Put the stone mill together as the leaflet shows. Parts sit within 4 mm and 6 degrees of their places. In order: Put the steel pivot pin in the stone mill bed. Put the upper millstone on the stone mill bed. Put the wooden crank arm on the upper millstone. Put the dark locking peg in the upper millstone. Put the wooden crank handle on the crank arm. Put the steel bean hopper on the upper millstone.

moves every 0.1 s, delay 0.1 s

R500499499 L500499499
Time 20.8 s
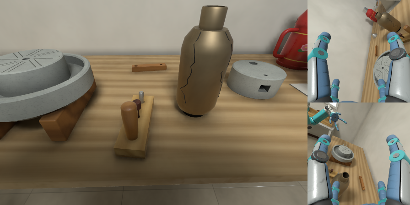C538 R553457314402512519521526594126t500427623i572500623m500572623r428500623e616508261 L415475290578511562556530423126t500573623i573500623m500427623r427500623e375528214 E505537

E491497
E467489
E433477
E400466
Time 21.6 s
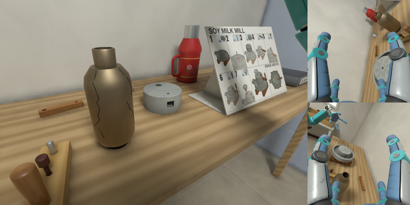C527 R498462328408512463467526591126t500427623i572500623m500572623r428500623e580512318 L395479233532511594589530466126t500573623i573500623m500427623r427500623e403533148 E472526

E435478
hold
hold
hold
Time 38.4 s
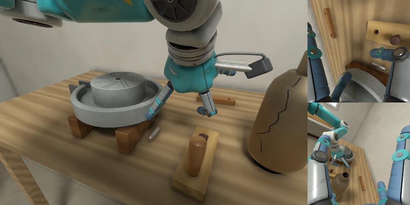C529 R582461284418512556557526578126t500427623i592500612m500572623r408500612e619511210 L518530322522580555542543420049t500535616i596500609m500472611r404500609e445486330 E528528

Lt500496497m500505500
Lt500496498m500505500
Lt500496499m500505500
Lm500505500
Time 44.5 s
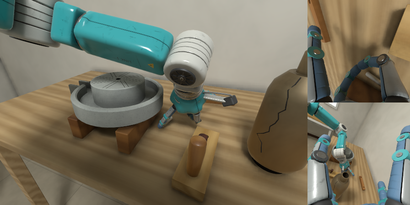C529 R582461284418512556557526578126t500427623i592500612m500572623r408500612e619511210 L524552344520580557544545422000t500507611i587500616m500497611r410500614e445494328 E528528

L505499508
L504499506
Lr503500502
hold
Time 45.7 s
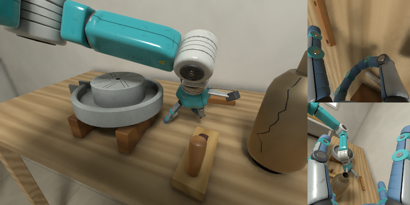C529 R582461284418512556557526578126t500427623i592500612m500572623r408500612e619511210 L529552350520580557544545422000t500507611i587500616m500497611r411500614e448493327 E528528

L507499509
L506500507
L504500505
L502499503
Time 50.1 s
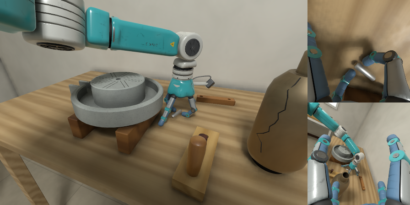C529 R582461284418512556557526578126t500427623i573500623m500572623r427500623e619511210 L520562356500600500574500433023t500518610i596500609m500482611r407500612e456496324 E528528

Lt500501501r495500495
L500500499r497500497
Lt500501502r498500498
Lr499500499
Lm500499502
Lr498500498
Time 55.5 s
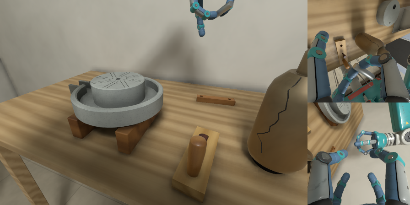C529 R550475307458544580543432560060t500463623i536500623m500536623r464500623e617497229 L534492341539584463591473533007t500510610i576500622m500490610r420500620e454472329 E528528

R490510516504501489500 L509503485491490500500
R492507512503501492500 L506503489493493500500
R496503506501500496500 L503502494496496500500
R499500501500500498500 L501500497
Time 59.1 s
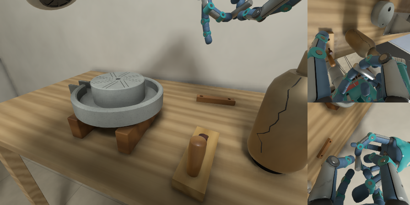C529 R541491328473546585533422553026t500481623i521500624m500521624r479500624e604499242 L538493335544579458585478548007t500510610i576500622m500490610r420500620e453477329 E528528

Rt500506500i494500500m500494500r506500500
Rt500506500i494500500m500494500r506500500
Rt500502499i494500499m500494499r506500499
Rt500500499i494500499m500493499r506500499
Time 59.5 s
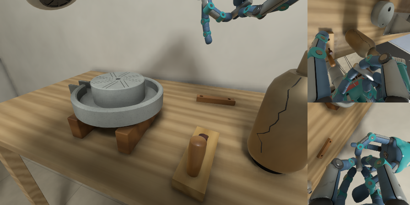C529 R541491328473546585533422553013t500488624i515500624m500514624r485500624e604499242 L538493335544579458585478548007t500510610i576500622m500490610r420500620e453477329 E528528

Ri498500499m500494499r506500499
Rm500499500r505500500
Rt500504498i494500497m500496497r504500497
Rt500509496i488500494m500490494r509500494
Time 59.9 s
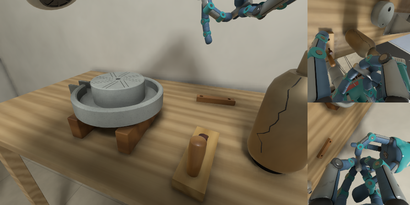C529 R541491328473546585533422553010t500487623i513500624m500510624r490500624e604499242 L538493335544579458585478548007t500510610i576500622m500490610r420500620e453477329 E528528

Rt500509496i486500493m500489493r510500493
hold
hold
Rm500490495 Lt500504499m500497500r501500500
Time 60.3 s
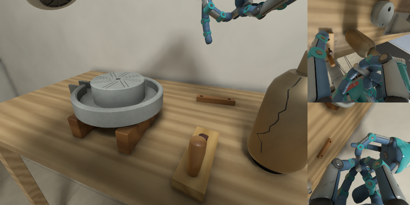C529 R541491328473546585533422553008t500488623i511500623m500509622r491500622e603499242 L538493335544579458585478548007t500510610i576500622m500490610r420500620e453477329 E528528

Lt500504500m500495503
Lt500505500
Lt500506502m500494503
Lt500507503m500494503
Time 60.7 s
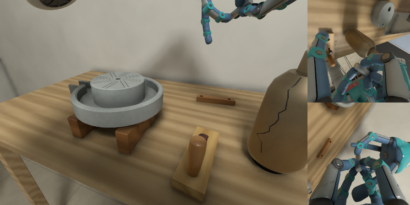C529 R541491328473546585533422553008t500488623i511500623m500509623r491500622e603499242 L538493335544579458585478548014t500514610i576500622m500486612r421500620e453477329 E528528

Lt500507504m500497502
Lt500504503m500501501
Lm500503501
hold
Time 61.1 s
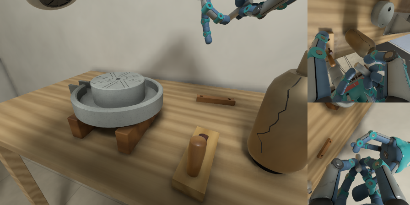C529 R541491328473546585533422553007t500488623i511500623m500509623r491500622e604499242 L538493335544579458585478548026t500522614i576500622m500483615r421500620e453477329 E528528

Lm500501501
Lm500500501
Lm500499502
Rt500508496i488499494m501491495r510499495 L499497500
Ri488499494m501491495r510499495 L496492502
Ri488499494m501491495r510499495 L493486506m500499502
Ri488498493m501491495r510498494 L491483508
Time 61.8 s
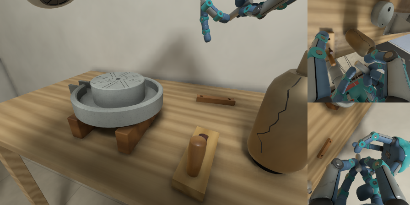C529 R541491328473546585533422553008t500488623i511500623m500509623r491500623e603499242 L537492336544579458585478548025t500522615i576500622m500483617r421500620e453476329 E528528

Ri488498493m501491495r510498494 L491482508m500498501
Ri488498493m501491495r510498494 L490482508m500498502
Ri488498494m501491496r510498495 L489480509t500501501
Ri488498494m501491496r510498495 L486475512
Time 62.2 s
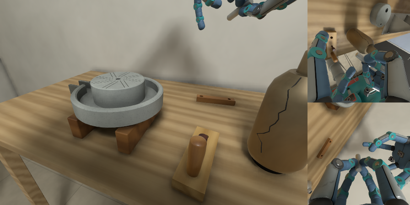C529 R541491328473546585533422553007t500488623i511500623m500509623r491500622e603499242 L533485340544579458585478548028t500522615i576500622m500481620r421500620e452472330 E528528

Ri488498494m501491496r510498495 L480471514501500499500t500501502m500498502
Ri488498494m501491495r510498495 L467474514505500496500t500501502
R499498499i488498494m501491495r510498495 L454480513509500493500t500502502m500498501
Ri488498493m501491494r510498494 L447486510510501491500t500502502m500498501e447510504
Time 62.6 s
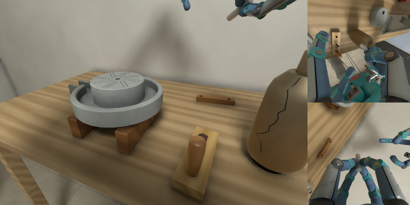C529 R541491328473546585533422553008t500488623i511500623m500509623r491500623e603499242 L522474346547579462584472547031t500524617i576500622m500479622r421500620e446466331 E528528

Ri488498493m501491495r510498494 L445490508510501491500t500503503
Rt500509495i488498493m501491495r510498494 L444493507510500491500t500503503m500498501
Ri488498494m501491496r510498495 L443494507510500491500t500504503
Ri488498494m501491496r510498495 L443494507510501491500t500504503
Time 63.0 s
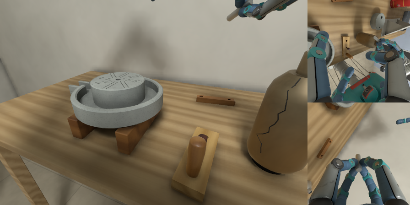C529 R541491328473546585533422553007t500488623i511500623m500509623r491500622e603500242 L499471351558577474579454541037t500527621i576500622m500477623r421500620e422471331 E528528

Ri488498494m501491496r510498495 L444495506510501492500t500504502
Ri487498494m501491495r510498495 L443496506511500492500
Ri487498494m501491495r510498495 L442497506511500492500
Ri487498493m501491495r510498494 L443497506510500492500e455507472
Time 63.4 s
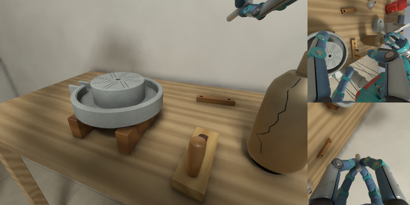C529 R541491328473546585533422553007t500488623i511500623m500509623r491500623e603500242 L475469354567573486573439531041t500531623i576500622m500477623r421500620e398474324 E528528

Ri487498493m501491495r510498494 L443497506510500492500e460508471
Ri487498493m501491495r510498494 L443497506511500492500
Ri487498493m501491495r510498495 L443497506511500492500
Ri487498493m501491495r510498495 L446498505510499493500
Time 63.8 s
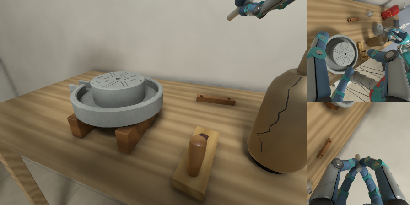C529 R541490328473546585533422553007t500488623i511500623m500509623r491500622e604499242 L451468357576565498564426520041t500532623i576500622m500477623r421500620e380476311 E528528

Ri487498493m501491495r510498495 L452499505509499494500
Ri487498492m501491495r510498494 L461499504508500495500e490515486
Ri487498492m501491495r510498494 L471499502506500496500
Ri487498493m501491496r510498495 L484499501
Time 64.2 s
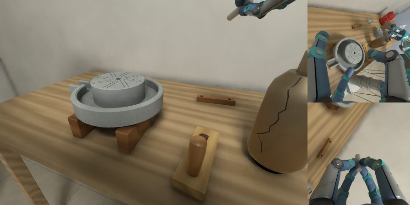C529 R541490328473546585533422553007t500488623i511500623m500509623r491500623e604499242 L432467360581558506557419510041t500532623i576500622m500477623r421500620e371481302 E528528

Ri487498493m501491495r510498494 L495499500501500500500
Ri487498493m501491495r510498494
Ri487498493m501491495r510498495
Ri487498493m501491495r510498495
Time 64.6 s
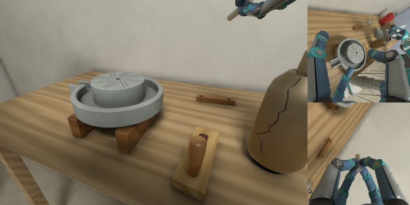C529 R541491328473546585533422553007t500488623i511500623m500509623r491500622e603499242 L429467360582557507557418509041t500532623i576500622m500477623r421500620e371482301 E528528

Ri487498493m501491496r510498495
Ri487498493m501491496r510498495 L500498499
Ri487498493m501491496r510498495
Ri487498493m501491495r510498495
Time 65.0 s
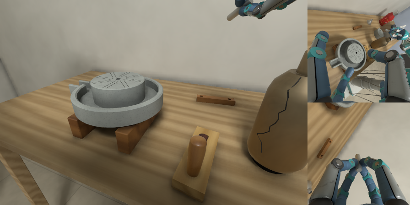C529 R541491328473546585533422553007t500488623i511500623m500509623r490500623e604499242 L430467360582557507557418509041t500532623i576500622m500477623r421500620e371482301 E528528

Ri487498493m501491495r510498495
Ri487498493m501491495r510498495
Ri487498493m501491495r510497494
Ri487498493m501491495r510497494 Lt500502501m500497501
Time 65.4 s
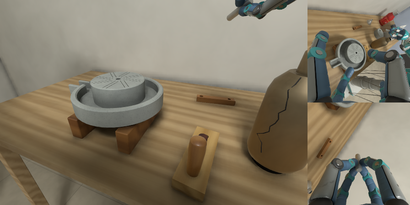C529 R541491328473546585533422553007t500488623i511500623m500509623r490500623e604499242 L430467360582557507557418509041t500532623i576500622m500477623r421500620e371482301 E528528

Ri487497493m501491495r510497494 Lt500512503i499500500m500486504r502500501
Ri487497493m501491495r510497495 Lt500525503i498500501m500470504r504500502
Ri487497493m501491496r510497495 Lt500534500i498500501m500458500r506500502
Ri487497493m501491496r510497495 Lt500527498i498500501m500466497r505500502
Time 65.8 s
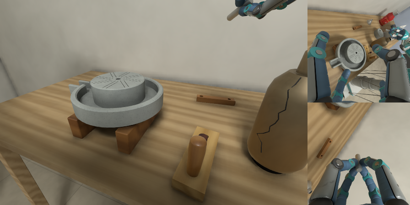C529 R541491328473546585533422553007t500488623i511500623m500509623r491500623e604499242 L430467360582557507557418509077t500549626i575500622m500458627r423500621e371482301 E528528

Ri487497493m501491496r510497495 Lt500518497m500476496
Ri487497493m501491495r510497495 Lm500488497
Ri487497493m501491495r510497495 Lt500503499
Ri487497493m501491495r510497495 Lt500501499
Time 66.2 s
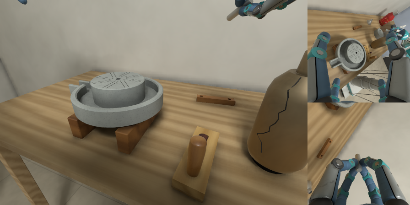C529 R541491328473546585533422553007t500488623i511500623m500509623r490500623e604499242 L430467360582557507557418509126t500572624i573500623m500428624r427500623e371482301 E528528

R500496499i487497493m501491495r510497494e497503500 L500496499
R500490499i487497493m501491495r510497494e492503500 L500490498t500501500e498490498
R499482499i487497493m501491495r510497494e490497500 L499482498e497480496
R499475499i487497493m501491496r510497495e490490500 L499475499e497474497
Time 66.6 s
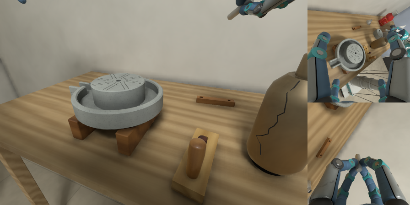C529 R541490328473546585533422553007t500488623i511500623m500509623r491500622e602502242 L430467360582557507556418509126t500573623i573500623m500427623r427500623e370482301 E528528

R500471499i487497493m501491496r510497495e490486501 L499472499e498471498
R500474499i487497493m501491496r510497495e492486500 L500474499e498473498
R500477500i487497493m501491495r510497495e493486500 L500477500e498476498
R500480500i487497493m501491495r510497495e493488499 L500480500e499478498
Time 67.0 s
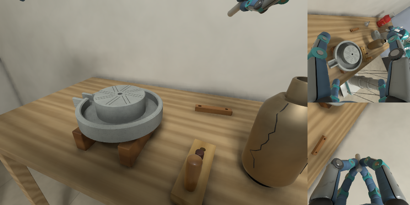C529 R541489328473546585533422553007t500488623i511500623m500509623r490500623e598506243 L430466360582557507557418509126t500573623i573500623m500427623r427500623e370480300 E528528

R500480499i487497493m501491495r510497495e492489498 L500480499e498479498
R500486499i487497493m501491495r510497495e492492496 L499486499e498483497
R500493499i487497493m501491495r510497494e493499497 L499493499e498491497
Ri487497493m501491495r510497494
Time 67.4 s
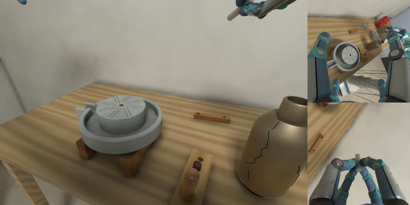C529 R541491329473546585533422553007t500488623i511500623m500509623r490500623e595510242 L430468360582557507557418509126t500573623i573500623m500427623r427500623e369480299 E528528

Ri487497493m501491495r510497494
Ri487497493m501491496r510497495
Ri487497493m501491496r510497495
Ri487497493m501491496r510497495 B500500501
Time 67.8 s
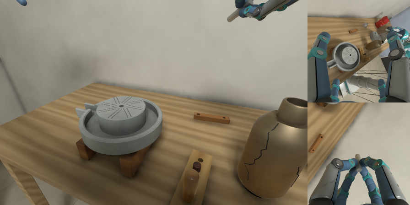C529 R541491329473546585533422553007t500488623i511500623m500509623r490500623e594511242 L430468360582557507557418509126t500573623i573500623m500427623r427500623e369479299 E528528

Ri487497493m501491495r510497495 B502500508
Ri487497493m501491495r510497495 B506500522
R499499500i487497493m501491495r510497495 B510501538
Ri487497493m501491495r510497495 L498499499 B512502551
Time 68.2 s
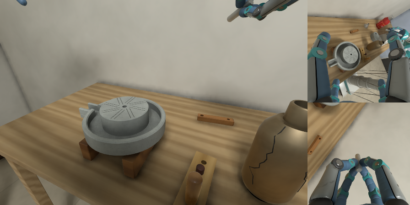C529 R541491329473546585533422553007t500488623i511500623m500509623r490500623e594511240 L430468360582557507557418509126t500573623i573500623m500427623r427500623e370479300 E528528

Ri487497493m501491495r510497494 B515503559
R499499500i487497493m501491495r510497494 L499499500 B517505564
Ri487497493m501491495r510497494 B519507566
Ri487497493m501491496r510497495 L499499500 B519509562
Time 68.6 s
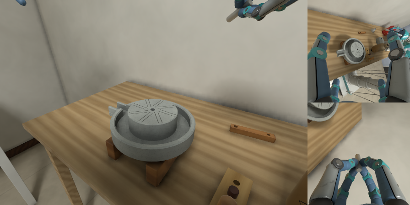C529 R541491329473546585533422553007t500488623i511500623m500509623r491500622e594511238 L429468360582557507557418509126t500573623i573500623m500427623r427500623e371479302 E528528

Ri487497493m501492496r510497495 B519511553
Ri487497493m501491496r510497495 L501499500 B517512544
Ri487497493m501491495r510497495 B515514537
Ri487497493m501491495r510497495 B513516527
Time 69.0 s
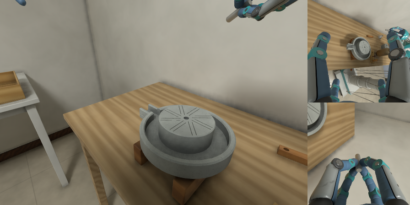C529 R541491329473546585533422553007t500488623i511500623m500509623r490500623e593511239 L429468360582557507557418509126t500573623i573500623m500427623r427500623e370479300 E528528

Ri487497493m501491495r510497495 B510517516
R502498499t500509495i486497492m501491494r511497494 L502499500 B507519503
R501498498t500511494i484497491m502488493r513497492 L501498499
Rt500512494i482497490m502486492r515496491
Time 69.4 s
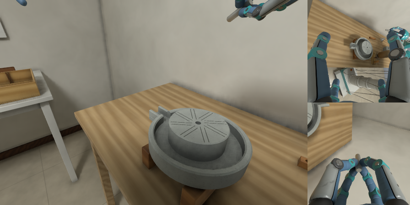C529 R541491329474546585533422553007t500489623i511500623m500509623r491500623e593510242 L430468360582557507557418509126t500573623i573500623m500427623r427500623e369479298 E528528

Ri482497489m502486492r514496491
Ri482497490m502487493r514496492
R500498499t500511494i483497489m502487492r514496491
Ri483496489m502487492r514496491
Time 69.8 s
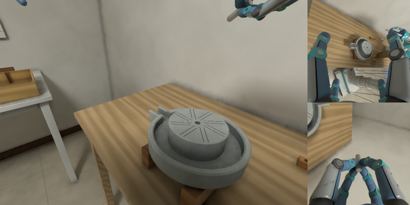C529 R541491329473546585533422553007t500489623i511500623m500509623r491500622e594511242 L430468360582557507557418509126t500573623i573500623m500427623r427500623e369479299 E528528

Ri483496490m502487493r514496492
Ri483496490m502487493r514496492
Ri483496490m502487493r514496492
Ri483496490m502487493r514496492
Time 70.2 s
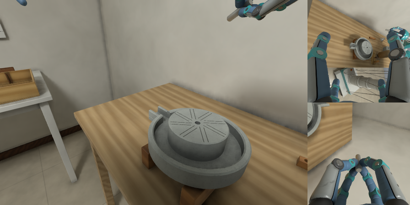C529 R541491329473546585533422553007t500489623i511500623m500509623r491500622e594511242 L430468360582557507557418509126t500573623i573500623m500427623r427500623e369479299 E528528

R500495499499500499500i483496490m502487493r514496492 B500500500
R499487499496499497500i483496490m502487493r514496492
R498479497493498495500i483496490m502487493r514496492
R500476497490498493500i483496490m502487493r514496492
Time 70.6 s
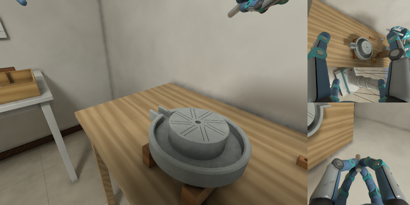C529 R541488329474550583530423556007t500489623i511500623m500509623r491500622e594508244 L430468360582557507557418509126t500573623i573500623m500427623r427500623e369479299 E528528

R499487497487497492500t500508496i488497493m502492496r509497495
R492505493486496491500i488497493m502492496r509496495 L501499500
R482517490486496490500t500509495i487497493m502492496r509496495
R475517491485496490500i487497493m502492496r509496495
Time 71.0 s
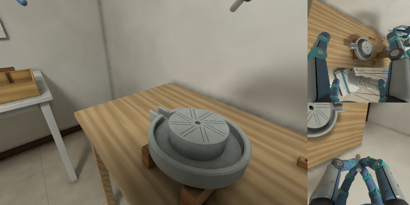C529 R539487326478568570519432571007t500489623i511500623m500509623r490500622e593496250 L430468360582557507557418509126t500573623i573500623m500427623r427500623e369479299 E528528

R474518494485495491500i487497493m502492496r510496495
R479525496485495492500i487497493m502492496r510496495
R485531497485495492500i487497493m502492496r510496495
R490534499485495492500i487497493m502492496r510496495
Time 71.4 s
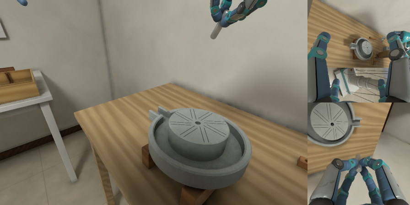C529 R530497324484584552505449586007t500489623i511500623m500509623r490500623e585491256 L430468360582557507557418509126t500573623i573500623m500427623r427500623e369479299 E528528

R493536500485494492500i487497493m502492496r510496495
R494537500484494492500i487497493m502492496r510496495
R495537500484494493500i487497493m502492496r510496495 L499499499
R496537500485494494500i487497493m502492496r510496495
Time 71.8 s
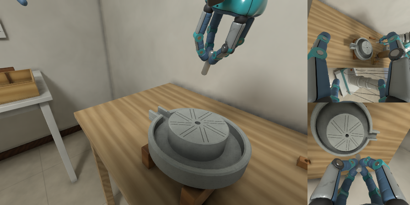C529 R527514323491595529493470595007t500489623i511500623m500509623r490500623e578491259 L430468360582557507557418509126t500573623i573500623m500427623r427500623e369479299 E528528

R497535500486494494500i487497493m502492496r510496495
R498532501487495494500i487497493m502492496r510496495
R499527500488496496500i487497493m502492496r510496495
R499522500490496497500i487497493m502492496r510496495
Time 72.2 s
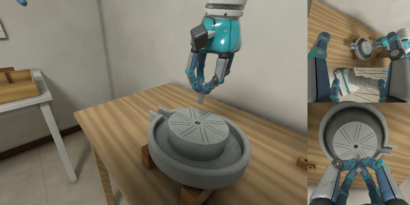C529 R526529323498600508484492598007t500489623i511500623m500509623r490500623e569491261 L430468360582557507557418509126t500573623i573500623m500427623r427500623e369479299 E528528

R500514500494497498500i487497493m502492496r510496495
R499506499498499499500i487496493m502492495r510496494
Ri487496493m502492495r510496494
Ri487496493m502492496r510496494
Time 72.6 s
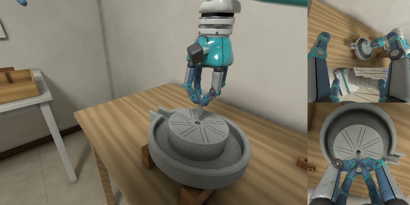C529 R526535323500600500480500598007t500489623i511500623m500509623r491500623e564490262 L430468360582557507557418509126t500573623i573500623m500427623r427500623e369479299 E528528

R500498500i487497493m502492496r510496495
Ri487497493m502492496r510496495 L499498499
Ri487497493m502491496r510496495
R499501499i487497493m502492496r510497495
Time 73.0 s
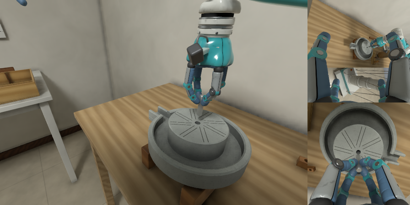C529 R526535323500600500480500598007t500489623i511500623m500510623r490500623e564490262 L429468360582557507557418509126t500573623i573500623m500427623r427500623e369479299 E528528

R499505500i487497493m502492496r510497495
R499510501i487497493m502492496r510497495 L500499499
R500512500i487497493m502492496r510497494
R500512499i487497493m502492496r510497494
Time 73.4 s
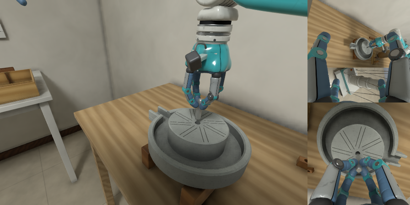C529 R526538324500600500480500598007t500489623i511500623m500509623r490500623e563491262 L430468360582557507557418509126t500573623i573500623m500427623r427500623e369479299 E528528

R500511499i487497493m502492496r510497494
R500512500i487497493m502492496r510497495
R500512500i487497493m502492496r510497495
R499510499i487497493m502492496r510497495
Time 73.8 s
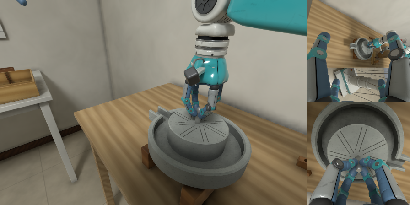C529 R526544324500600500480500598007t500489623i511500623m500509623r490500623e562494261 L430468360582557507557418509126t500573623i573500623m500427623r427500623e369479299 E528528

R499507499i487497493m502492496r510497495
R500505500t500510494i486497492m502490494r512496493
Rt500511494i484496491m502488494r513496492
Ri483496490m502487493r515496491
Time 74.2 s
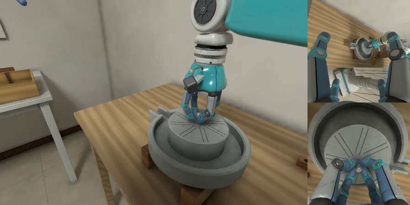C529 R526547324500600500480500598007t500489623i511500623m500509622r491500622e562496261 L430468360582557507557418509126t500573623i573500623m500427623r427500623e369479299 E528528

Ri483496490m502487493r514496492
Ri483496490m502487493r514496492
Rt500506497i490498495m501493497r508498496
R500499500t500501500i499500500m500499500r501500500
